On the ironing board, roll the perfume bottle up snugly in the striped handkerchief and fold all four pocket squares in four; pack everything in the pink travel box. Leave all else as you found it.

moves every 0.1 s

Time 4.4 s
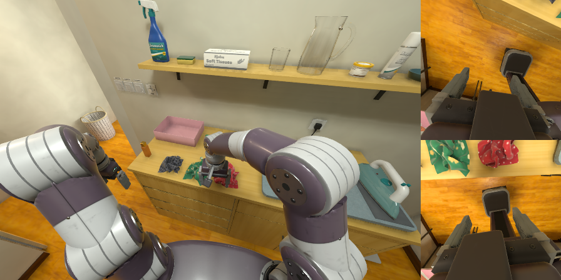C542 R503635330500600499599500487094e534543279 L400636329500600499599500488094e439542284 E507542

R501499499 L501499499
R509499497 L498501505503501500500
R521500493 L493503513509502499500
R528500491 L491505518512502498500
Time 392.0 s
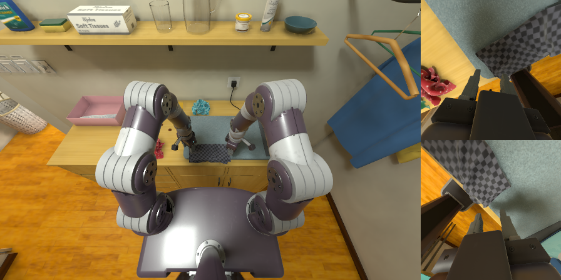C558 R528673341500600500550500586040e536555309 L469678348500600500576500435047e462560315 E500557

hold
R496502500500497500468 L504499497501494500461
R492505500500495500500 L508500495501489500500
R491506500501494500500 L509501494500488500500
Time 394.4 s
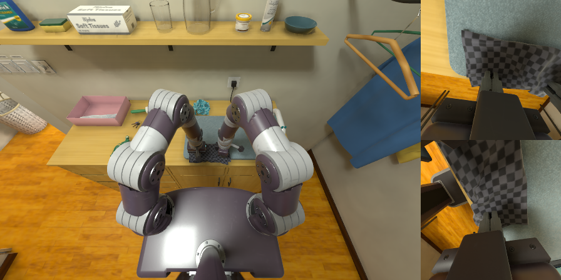C558 R516690342500600500518500598006e526568317 L481691342500600501600500500005e472568318 E500557

hold
R500500499
L500500499
hold
L500500499
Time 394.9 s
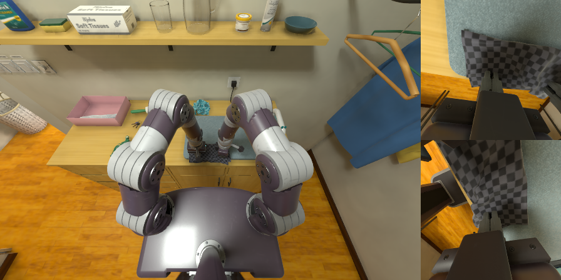C558 R516691342500600500518500598006e526568317 L481691342500600501600500500005e472568318 E500557

R502499499 L499500497
R504500498 L499501496
R505500497 L499501495
R505499497 L499500495
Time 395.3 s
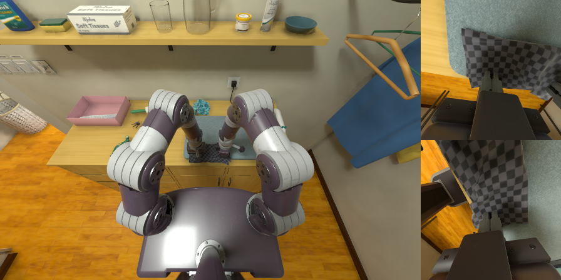C558 R518691342500600500518500598006e527568318 L480691341500600501600500500005e472568318 E500557

R505499498 L498501494
R505499498 L498500495
R505500498 L498500494
R505500498 L499500495
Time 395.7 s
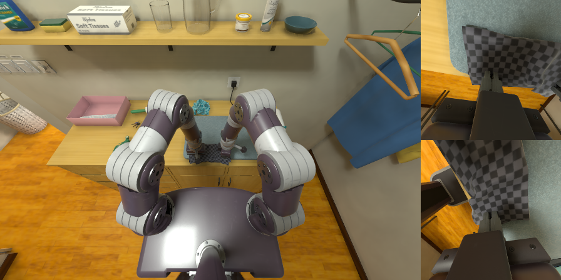C558 R520691341500600500518500598006e528568318 L480691340500600501600500500005e471568317 E500557

L499500496
hold
hold
R500499499
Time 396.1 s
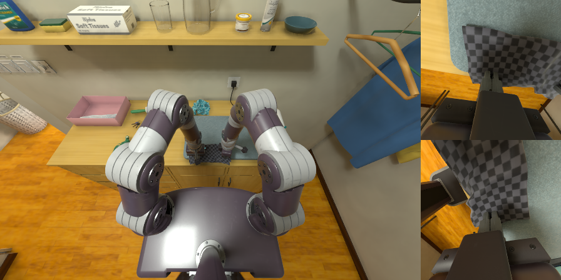C558 R521691341500600500518500598006e528568318 L479691339500600501600500500005e471568317 E500557

hold
hold
R500495499 L500495499
R500491499 L500490498
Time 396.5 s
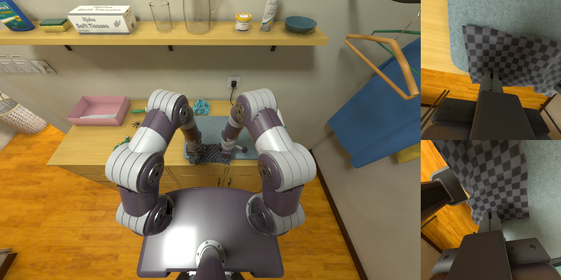C558 R521690341500600500518500598006e528567317 L479691339500600500600500500005e471567316 E500557

R500488498 L501488499
R501487498499500500524 L500490499499501499540
R504485500499504500500 L498492501499500499540
R509483501500508500500 L496494504500498500534
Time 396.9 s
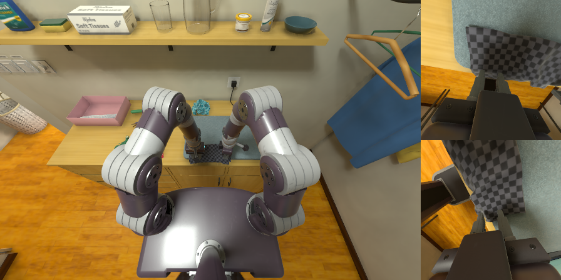C558 R522685341500600500520500598030e530563315 L479687339501600500600499500043e470564315 E500557

R516481501500511500500 L492496506500497500500
R523479501500511500500 L489496509500498500500
R530477502500511500500 L486497511500498500500
R531477503500510499500 L485498512500498501500
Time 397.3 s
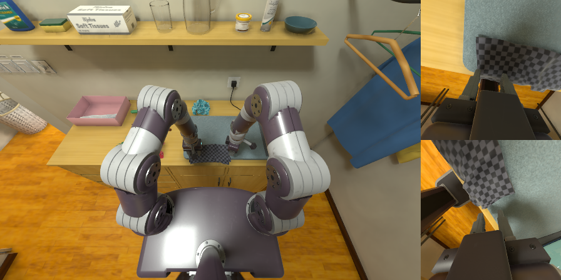C558 R531676342499600500536500593030e537556311 L475685343501600499600499503046e467564316 E500557

R521484501500506499500 L490499508
hold
hold
hold
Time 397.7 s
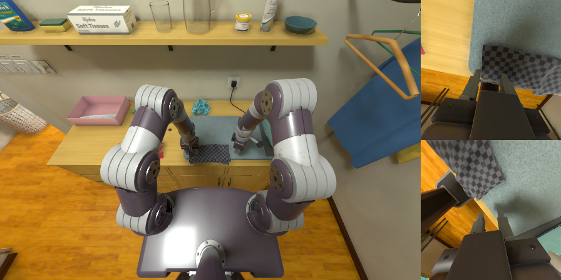C558 R536672342500600500540500591030e540554309 L472685345500600500600500504046e465564317 E500557

hold
R510487497500506500514 L499501500500499500500
R520474495500511500500 L499503501
R525469493500513500500 L499504500501499500500
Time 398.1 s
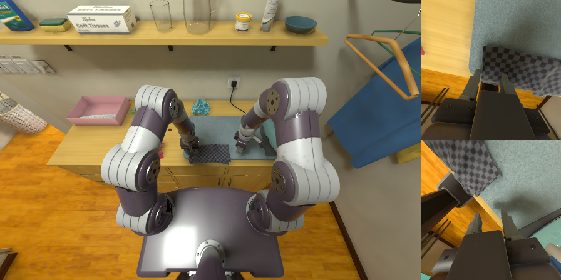C558 R540667342500600500548500588044e543550305 L472686345500600499600500505046e465565318 E500557

R525471492499513499500 L498504500
R523473493499513499500 L498504500501499500500
R522476493499513499500 L499503500
R521479492499512500500 L499503500
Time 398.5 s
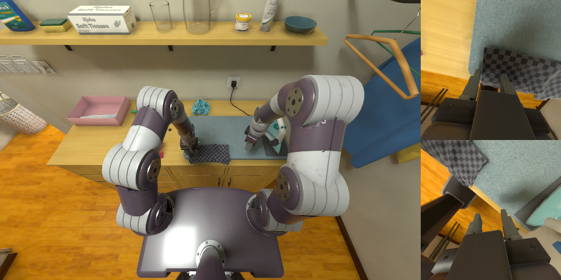C558 R550656339500600500563500577044e548544296 L471688346500600500600500507046e465566319 E500557

R521480492500512500500 L499503499
R521481492500512499500 L500503499
R520483491500512499500 L500503499
R519485490500512499500 L500503499
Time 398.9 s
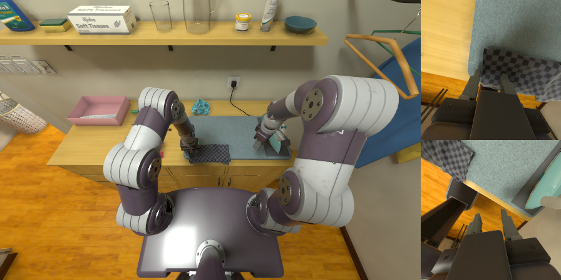C558 R558648336500600500576500565044e551540289 L471690346500600500600500507046e465568320 E500557

R517487491499511499500 L499503499
R510492494499507500500
hold
L500499500
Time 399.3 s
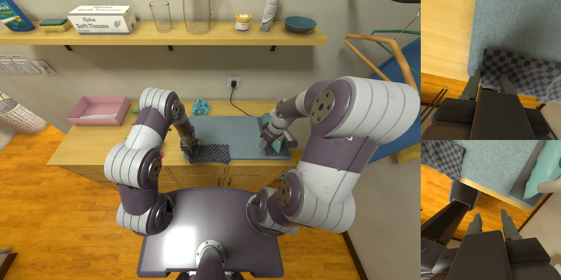C558 R563645334500600500582500557044e552539286 L471691346500600500600500507046e465568320 E500557

R500499499
hold
L500501499
L500502499
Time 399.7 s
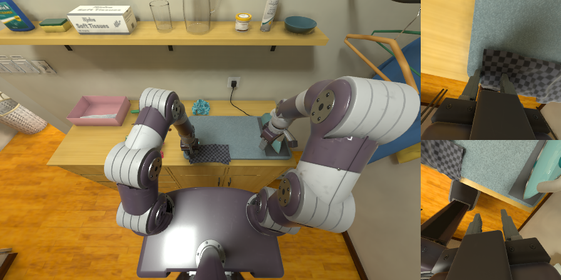C558 R563645334500600499582500557044e552539286 L471691346500600501600500507046e465569320 E500557

L499502499
L499502499500499499492
L501502499
L503501499500500500490
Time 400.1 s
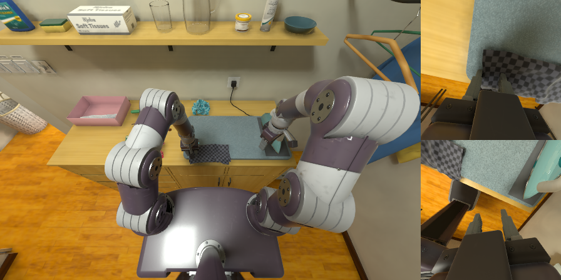C558 R563645334500600500582500557044e552539286 L472691346501600501600499507038e465569321 E500557

L504502499
L504502499500500501492
L504502499
L504502499500500500492
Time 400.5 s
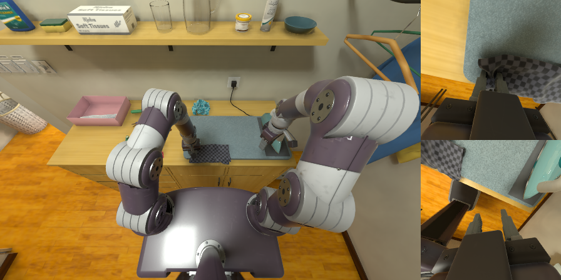C558 R563645334500600499582500557044e552539286 L473691347500600500600500507022e466569321 E500557

L505502499
L505502499500500500494
L505502499
L505502499
